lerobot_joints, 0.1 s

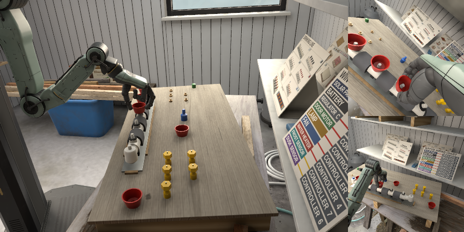R joints 18 -7 136 7 -93 -9, 471 -80 829, 0 0 -100, 99 -11 0, 46, tips 19 20 149, 31 85 150, 8 86 150, -13 51 68. Torso joints 566. Base. Camera 396 -1098 1264, 19 88 -44, 97 -24 -7
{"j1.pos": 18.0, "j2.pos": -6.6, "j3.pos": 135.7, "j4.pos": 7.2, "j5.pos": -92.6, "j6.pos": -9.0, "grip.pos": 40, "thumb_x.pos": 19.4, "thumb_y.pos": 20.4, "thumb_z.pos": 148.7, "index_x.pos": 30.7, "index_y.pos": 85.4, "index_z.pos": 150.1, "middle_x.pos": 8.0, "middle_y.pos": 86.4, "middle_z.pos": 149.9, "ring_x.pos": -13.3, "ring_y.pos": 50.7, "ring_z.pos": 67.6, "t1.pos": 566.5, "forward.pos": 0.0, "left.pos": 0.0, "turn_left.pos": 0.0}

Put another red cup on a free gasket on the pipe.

{"j1.pos": 18.3, "j2.pos": -6.5, "j3.pos": 135.6, "j4.pos": 7.9, "j5.pos": -92.7, "j6.pos": -9.9, "grip.pos": 28, "thumb_x.pos": 19.4, "thumb_y.pos": 25.9, "thumb_z.pos": 148.2, "index_x.pos": 30.7, "index_y.pos": 82.4, "index_z.pos": 149.6, "middle_x.pos": 8.1, "middle_y.pos": 83.9, "middle_z.pos": 149.4, "ring_x.pos": -13.2, "ring_y.pos": 51.7, "ring_z.pos": 67.6, "t1.pos": 566.5, "forward.pos": 0.1, "left.pos": 0.0, "turn_left.pos": 0.0}
